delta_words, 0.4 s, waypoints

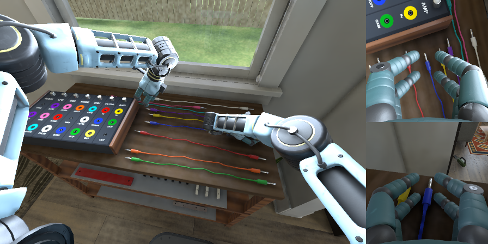R 319 506 385, 94 34 1, 1 0 -100, 21, tips 19 -19 131, 19 19 131, -19 19 131, -19 -19 131. L -146 381 464, -42 88 20, 44 0 90, 22, tips 19 19 131, 19 -19 131, -19 -19 131, -19 20 131. Base. Camera 535, 0 75 67, 100 0 0

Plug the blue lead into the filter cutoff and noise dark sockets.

R right 1 down 1 close 2t500502500i500497500m500497500r500502500 L right 0 close 1t500499500i500501500m500501500r500500500
